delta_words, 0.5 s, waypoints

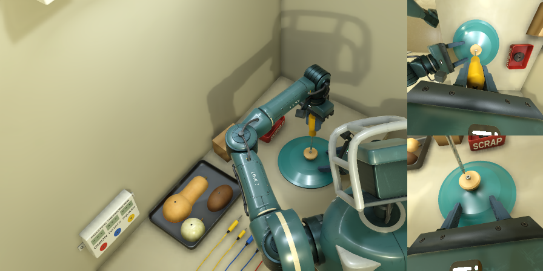R 242 1514 1042, -66 66 36, 48 1 88, 64. L 195 1338 1065, 0 100 0, -63 0 78, 27. Base. Camera 1552, -9 78 61, 99 11 0

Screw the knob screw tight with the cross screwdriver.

R down 5 tipnear 1 tipright 1 L left 2 down 1 away 2 ccw 65 close 27
